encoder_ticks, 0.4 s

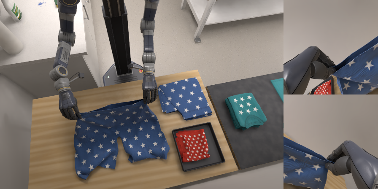R joints 81 22 -71 92 58 -29 -38, 585 -299 1032, 62 11 -78, 77 13 63, 0, tips 16 38 125, 22 52 126, 4 48 125, -13 47 122, -28 49 109. L joints -69 6 56 94 -5 -16 1, 577 57 1020, 67 -15 -72, -70 16 -69, 0, tips 15 -42 124, 22 -51 126, 4 -47 125, -13 -47 122, -28 -49 110. Torso joints 716. Base. Camera 885 -49 1852, -39 10 -92, 22 97 1
2967,2303,1236,3097,2710,1723,1620,0,16,38,125,22,52,126,4,48,125,-13,47,122,-28,49,109,1262,2111,2680,3114,1988,1866,2055,0,15,-42,124,22,-51,126,4,-47,125,-13,-47,122,-28,-49,110,716,0,0,2048

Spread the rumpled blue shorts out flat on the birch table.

3032,2265,1204,3111,2730,1703,1562,0,21,80,100,18,25,113,5,37,119,-13,47,122,-28,49,109,1186,2063,2717,3124,1861,1878,2223,1,21,-81,100,18,-26,113,5,-35,118,-13,-48,121,-27,-50,110,716,0,0,2048
